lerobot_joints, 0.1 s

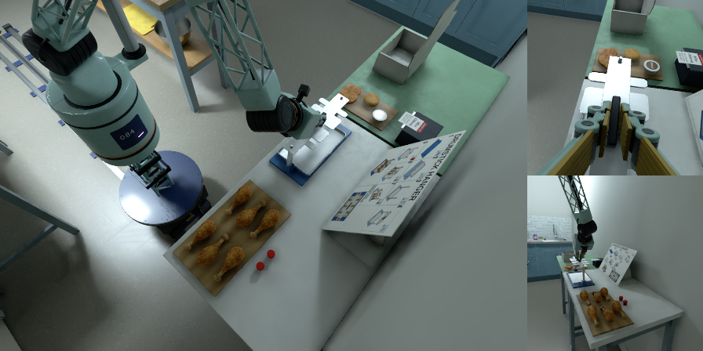R joints -15 41 116 83 44 33, 693 426 183, 0 72 -69, 100 -1 0, 13. Torso joints 225. Base. Camera 982 -157 956, -32 35 -88, 74 67 -1
{"j1.pos": -15.4, "j2.pos": 41.0, "j3.pos": 116.0, "j4.pos": 82.5, "j5.pos": 44.3, "j6.pos": 32.7, "grip.pos": 8, "t1.pos": 224.5, "forward.pos": 0.0, "left.pos": 0.0, "turn_left.pos": 0.0}

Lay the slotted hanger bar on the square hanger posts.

{"j1.pos": -15.4, "j2.pos": 41.0, "j3.pos": 116.0, "j4.pos": 82.5, "j5.pos": 44.3, "j6.pos": 32.7, "grip.pos": 19, "t1.pos": 224.6, "forward.pos": 0.1, "left.pos": 0.0, "turn_left.pos": 0.0}
